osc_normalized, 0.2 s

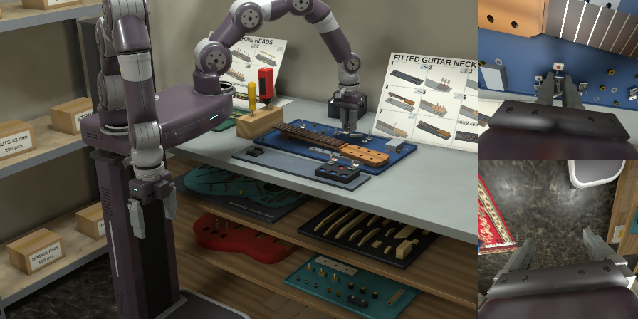R 300 -337 87, 0 0 -100, 0 100 0, 94. L 350 533 65, 2 2 -100, -100 7 -1, 20. Base. Camera 1250 -1195 767, -58 72 -39, 79 61 -5

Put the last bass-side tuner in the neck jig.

[0.000, -0.002, -0.001, 0.000, 0.000, 0.000, -1.00, 0.075, -0.171, 0.098, 0.023, 0.002, -0.554, 0.70, 0.000, 0.000, 0.000]
